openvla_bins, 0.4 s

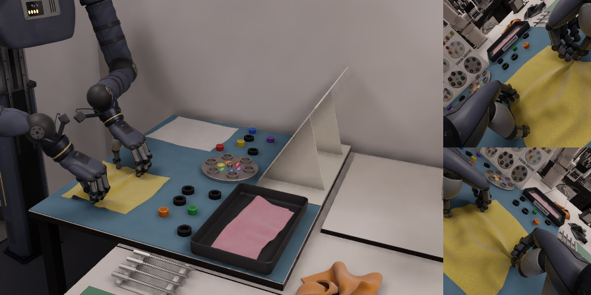R -328 120 1290, -1 86 51, 100 5 -7, 0, tips 15 41 122, 21 54 124, 4 56 124, -13 52 121, -27 54 109. L -267 61 1441, -2 91 41, -86 -23 46, 62, tips 15 -8 124, 21 -85 126, 4 -85 125, -13 -86 122, -28 -88 109. Base. Camera 670, 2 -91 -41

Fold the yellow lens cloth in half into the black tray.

128 128 128 128 128 128 0 128 128 128 128 128 128 128 128 128 128 128 128 128 128 128 127 130 129 128 128 128 166 128 128 128 129 128 127 128 127 128 128 128 128 128 128 128 128 128 128
